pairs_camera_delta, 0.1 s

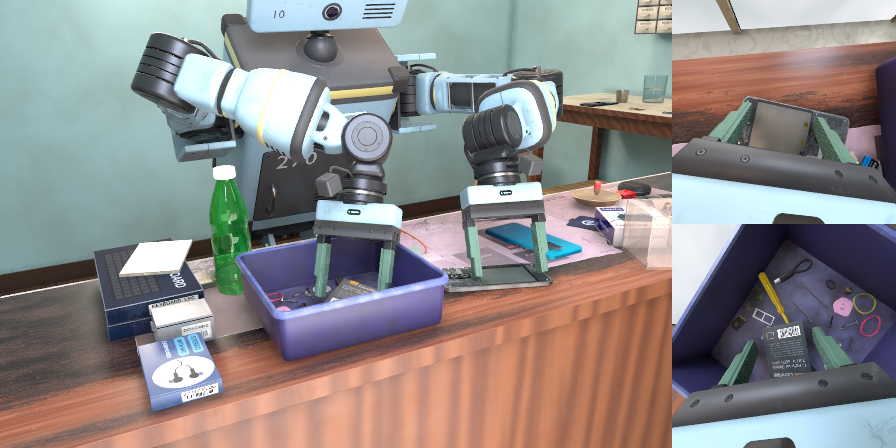R 20 93 791, -11 99 -9, -94 -7 33, 76. L 256 63 858, 8 99 -15, -100 7 -6, 87. Camera 366, -4 -95 -31

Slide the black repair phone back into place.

R: position x=+0 y=-7 z=-2 | L: position x=+0 y=+0 z=+0 grip=-1
